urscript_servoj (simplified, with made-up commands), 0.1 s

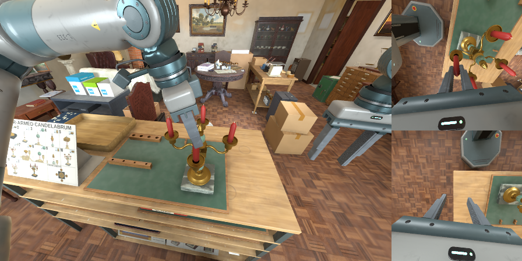R joints 133 70 -107 126 115 -101 70, 418 -377 1147, 0 0 -100, 24 97 0, 66. L joints 119 28 -79 125 -63 81 -154, 406 12 1214, 11 -26 -96, 96 27 3, 19. Torso joints 705. Base. Camera 141 2 1445, 80 3 -60, 4 -100 0
right: servoj([2.3147, 1.2209, -1.8674, 2.1979, 2.0060, -1.7556, 1.2218])
right: rq_move(123)
left: servoj([2.0847, 0.4915, -1.3808, 2.1756, -1.1064, 1.4094, -2.6855])
left: rq_move(218)
set_torso([0.705])
set_base([0.000, 0.000, 0.0000])

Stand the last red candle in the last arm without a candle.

right: servoj([2.3146, 1.2198, -1.8674, 2.1978, 2.0063, -1.7552, 1.2227])
left: servoj([2.0824, 0.4941, -1.3817, 2.1754, -1.1082, 1.4105, -2.6887])
left: rq_move(227)
set_base([0.000, 0.000, 0.0001])
